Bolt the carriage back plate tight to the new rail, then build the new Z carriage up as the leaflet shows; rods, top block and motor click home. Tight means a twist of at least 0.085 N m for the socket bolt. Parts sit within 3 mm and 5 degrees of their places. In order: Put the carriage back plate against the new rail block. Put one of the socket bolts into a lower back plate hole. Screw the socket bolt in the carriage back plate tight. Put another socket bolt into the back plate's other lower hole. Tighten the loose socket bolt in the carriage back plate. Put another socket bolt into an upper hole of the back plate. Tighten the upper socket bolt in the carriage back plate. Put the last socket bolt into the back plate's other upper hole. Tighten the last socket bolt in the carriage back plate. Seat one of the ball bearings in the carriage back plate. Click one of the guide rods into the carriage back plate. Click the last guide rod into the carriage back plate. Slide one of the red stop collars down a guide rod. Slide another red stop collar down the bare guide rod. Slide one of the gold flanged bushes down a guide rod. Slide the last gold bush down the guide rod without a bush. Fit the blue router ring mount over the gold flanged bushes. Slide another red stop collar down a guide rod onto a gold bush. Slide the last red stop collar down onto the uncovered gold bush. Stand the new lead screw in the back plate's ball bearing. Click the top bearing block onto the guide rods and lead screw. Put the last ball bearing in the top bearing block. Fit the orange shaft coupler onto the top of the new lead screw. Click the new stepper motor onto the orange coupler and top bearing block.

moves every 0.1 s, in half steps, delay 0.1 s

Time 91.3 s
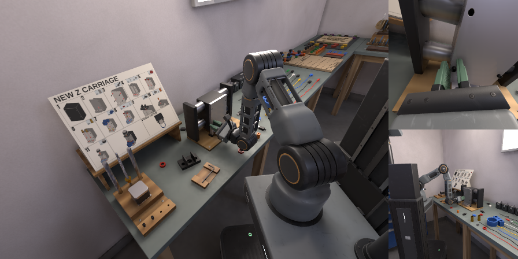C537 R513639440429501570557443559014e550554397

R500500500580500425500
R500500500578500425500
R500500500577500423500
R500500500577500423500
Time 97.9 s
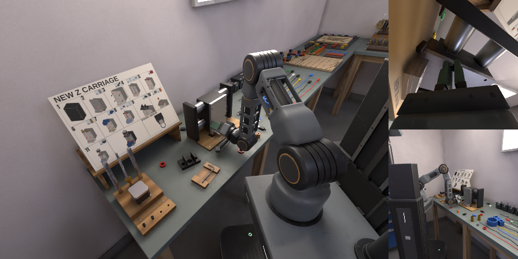C537 R513640440429501571455422456009e550555397

hold
R500496498469500533500
R500496498437500564500
R500496498425500576500
R500496498423500577500
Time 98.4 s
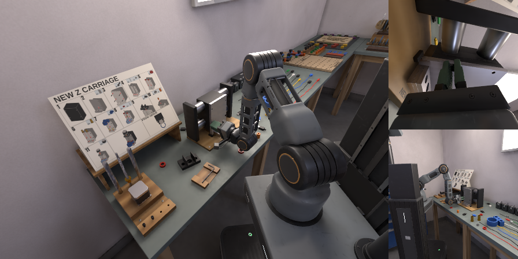C537 R513640440429501571487402489009e550555397

R500498498423500577500
R500498498423500579500
R500498498421500579500
R500498498421500577500
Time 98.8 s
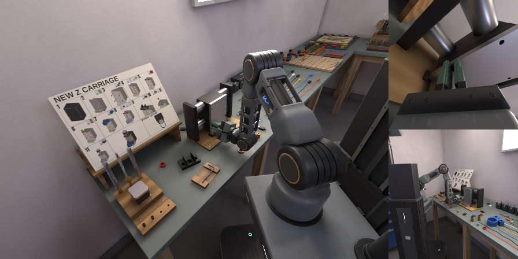C537 R513640440429501571535413536009e550555397

R500498498423500577500
R500498498426500572510
R498498498449500550506
hold
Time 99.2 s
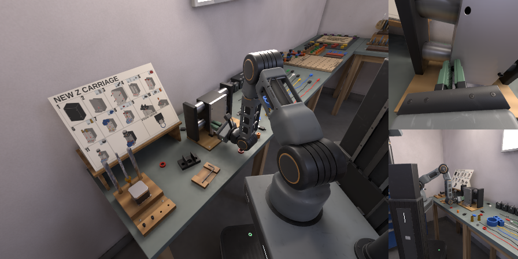C537 R513640441429501571567470568009e551554397

R498498498523500480500
R498498498558498445500
R500502498574500428500
R502502500578500425500
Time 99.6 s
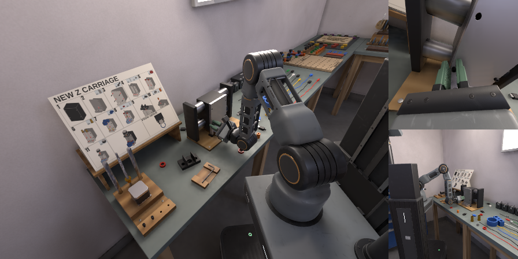C537 R513639440429501570553435554015e550554397

R500502500577500423500
R500500500579500423500
R500500500579500423500
R500500500577500423500
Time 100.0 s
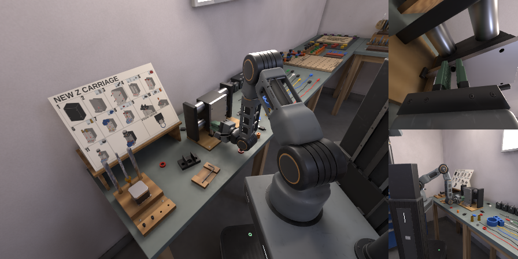C537 R513639440429500570511401512015e550555397

R500500500577500423500
R500498500574500428485
R500500500551500452500
R500500500519500481500
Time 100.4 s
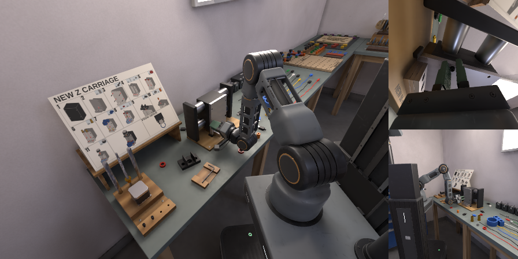C537 R513639440429501570458419459013e550555397

R500500498477500524500
R500496498442500557500
R500496498424500574500
R500496498421500577500
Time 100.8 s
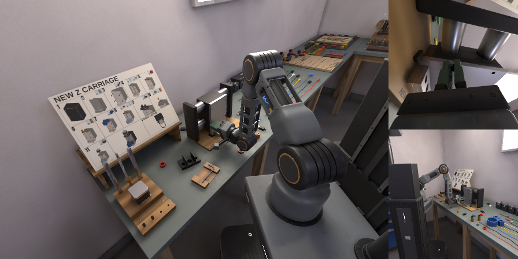C537 R513640440429501571487402488009e550555397

R500498498421500579500
R500498498421500579500
R500498498421500579500
R500498498423500579500
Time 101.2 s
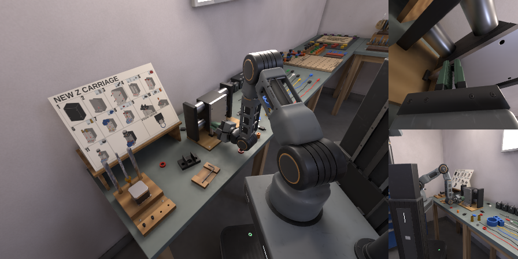C537 R513640441429501571540419542009e550555397

R500498498423500579500
R500498498426500574510
R499498496449500550506
hold
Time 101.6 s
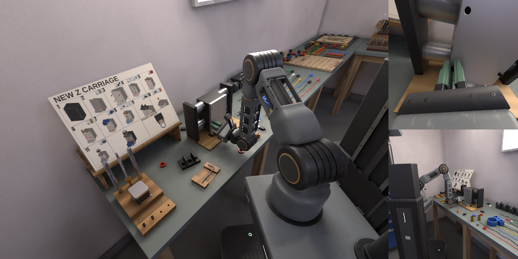C537 R513640441429501571568474568009e550555397

R499498496521498479500
R500500500556500445500
R500500502574500428500
R500500500578500425500
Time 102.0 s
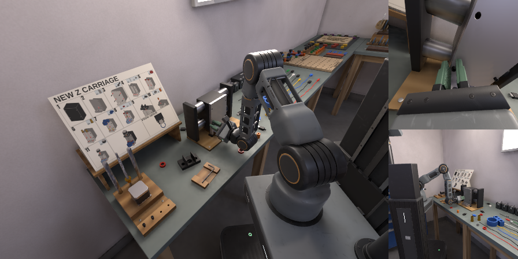C537 R513639440429501570553435554015e550554397

R500500500579500423500
R500500500579500423500
R500500500577500423500
R500500500578500425500
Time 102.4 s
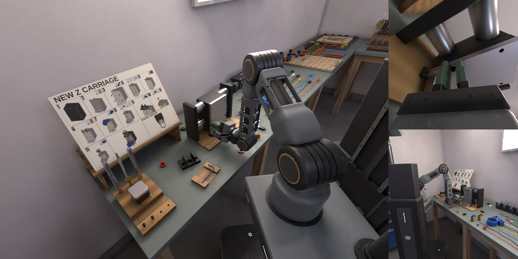C537 R513639440429501570511401512015e550555397

R500500500578500425500
R500500500574500428486
R500500500551500450500
R500500500525500476500
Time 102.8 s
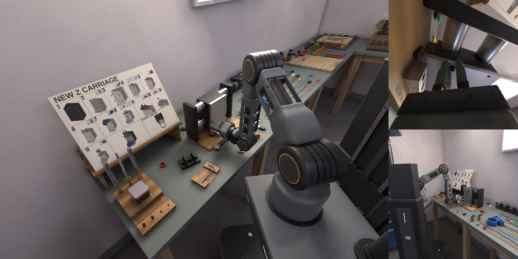C537 R513639440429500570461417461014e550555397

R498498498509500493500
hold
hold
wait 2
R500496498468498531500
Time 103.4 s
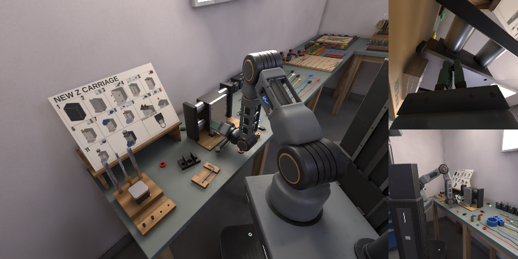C537 R513640440429501571455422456008e550555397

R498496498437498562500
R498496498423500577500
R498496498423500577500
R500498498421500579500
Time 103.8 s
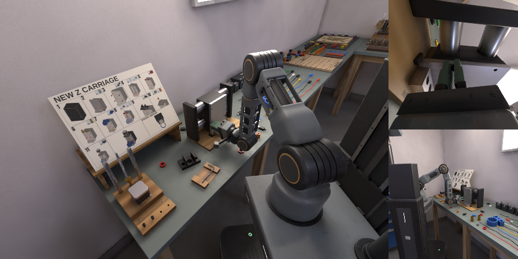C537 R513640440429501571494400495008e550555397

R500498498421500579500
R500498498421500579500
R498498498423500579500
R498498498423500577500
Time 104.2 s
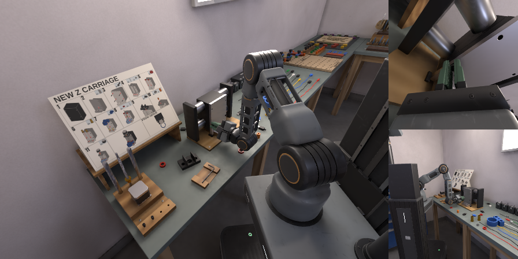C537 R513640440429501571540419542008e550554397

R498498498426500574510
R498498498447500553506
R498498498479498521500
R500500498523498478500
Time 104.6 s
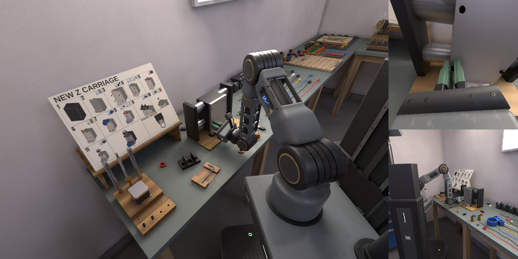C537 R513639440429501571568474568011e550555397

R502502500558500445500
R500500500574502428500
R500500500577500423500
R500500500579500423500
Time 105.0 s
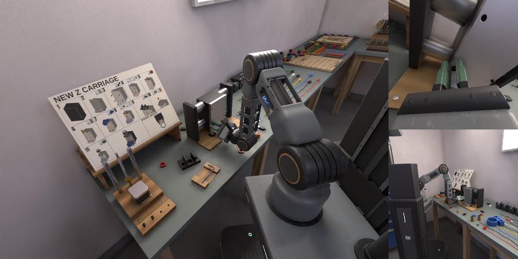C537 R513639440429501571549428549014e550554397

R500500500579500423500
R498500500577500423500
R500498500577500423500
R500498500578500425500
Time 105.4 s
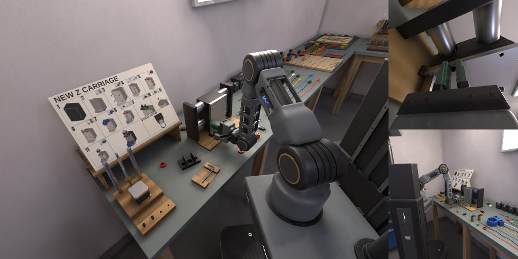C537 R513640440429501570497400498014e550554397

R500500500574500428486
R500502500551500450500
R500500500519500481500
R500500500477500524500
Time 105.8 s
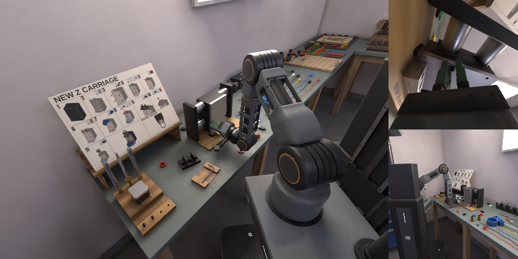C537 R513640440429501571457420458014e550555397

R500500500442500557500
R500496498426498574500
R500498498423498577500
R500498498421500577500
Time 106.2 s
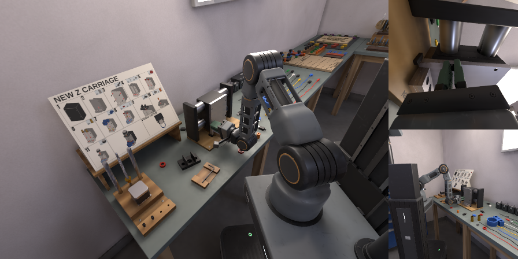C537 R513640440429501571487401488008e550555397

R500498498421500577500
R500498498423500577500
R500498498423500577500
R500498498423500577500
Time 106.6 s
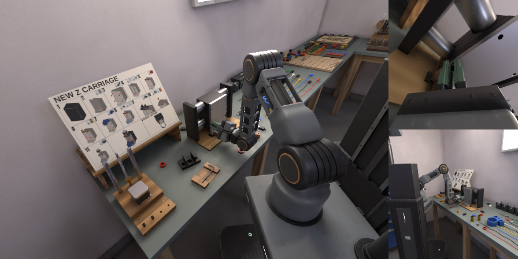C537 R513640441429501570546425547008e551555397

R500498498426500574510
R500498498449500550506
hold
R500500498523500478500
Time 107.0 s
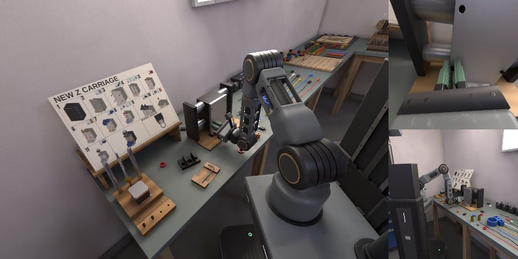C537 R513640440429501570568474569014e551555397

R500500500558500445500
R500500500576500428500
R500500500579500423500
R500500500577500423500
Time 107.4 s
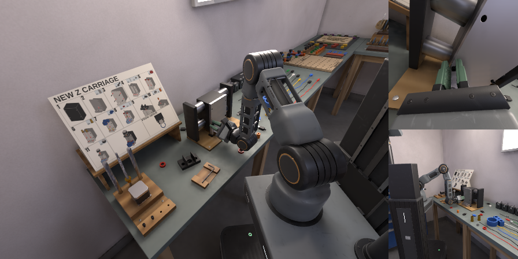C537 R513639440429501570548428549014e550555397

R500500500577500423500
R500500500580500425500
R500500500580500425500
R500500500577500423500
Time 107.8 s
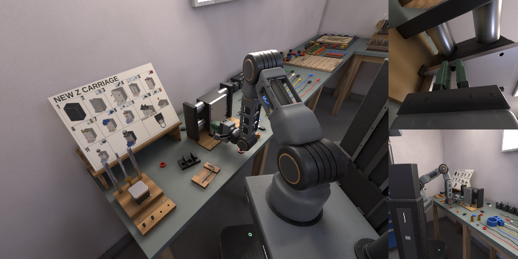C537 R513639440429500570504400505014e550555397

R500498500572500428486
R500500500551500450500
R500500500525500476500
R500498498509500493500
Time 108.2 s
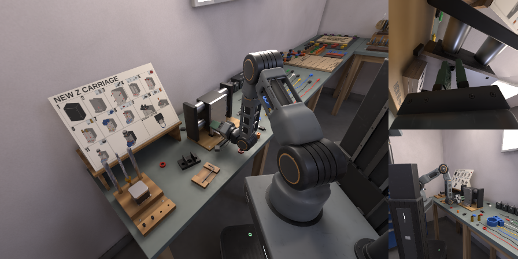C537 R513640440429501570457420458009e551555397

hold
hold
hold
hold
R500496498468500531500
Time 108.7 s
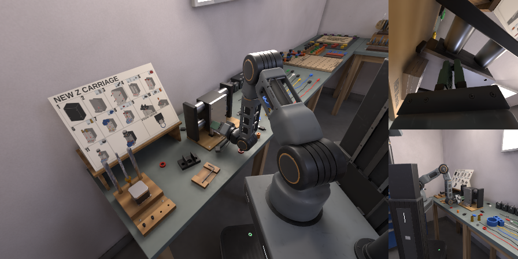C537 R513640440429501571455422456009e550555397

R500496498437500562500
R500496498423500577500
R500496498423500579500
R500498498421500579500
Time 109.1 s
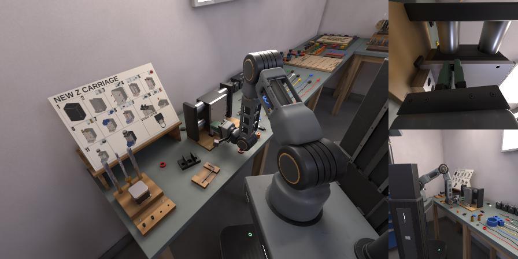C537 R513640440429501571501400502009e550555397

R500498498421500579500
R500498498421500579500
R500498498423500579500
R500498498423500579500
